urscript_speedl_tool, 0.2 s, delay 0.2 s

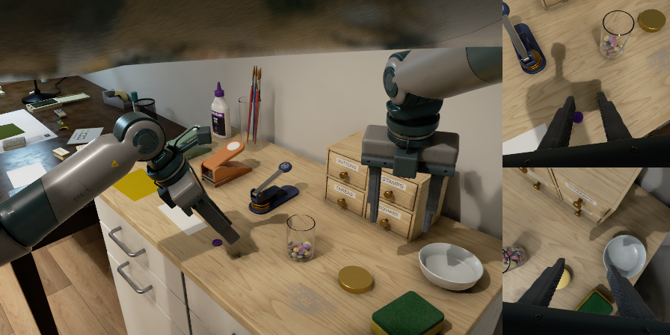R 239 412 566, 10 98 15, 92 -3 -40, 73. L -60 487 644, 50 85 15, 35 -4 -94, 39. Camera 1371, -1 48 88, 100 3 0

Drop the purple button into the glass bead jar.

speedl(in_tool([0.001, -0.002, 0.000, 0.00, 0.00, 0.00]), a=5) # right
rq_move(110) # right
speedl(in_tool([-0.009, -0.013, -0.001, 0.05, -0.08, -0.04]), a=5) # left
rq_move(178) # left
